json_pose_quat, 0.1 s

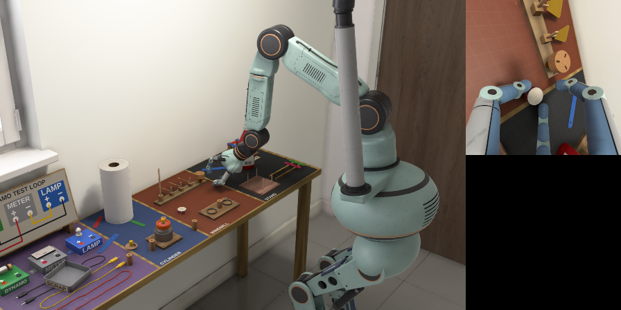R 493 134 29, 63 15 -77, 57 -76 32, 46, tips 0 -31 146, 27 15 146, -27 15 146. Camera -777 1593 1021, 57 -70 -42, -77 -63 0
{"arm": {"position": [0.493, 0.134, 0.029], "rotation": [0.049, 0.874, 0.346, 0.339], "gripper": 0.046, "thumb": [0.000, -0.031, 0.146], "index": [0.027, 0.015, 0.146], "middle": [-0.027, 0.015, 0.146]}}

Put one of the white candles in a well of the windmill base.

{"arm": {"position": [0.493, 0.134, 0.026], "rotation": [0.050, 0.873, 0.346, 0.339], "gripper": 0.045, "thumb": [0.000, -0.030, 0.146], "index": [0.025, 0.014, 0.146], "middle": [-0.025, 0.014, 0.146]}}
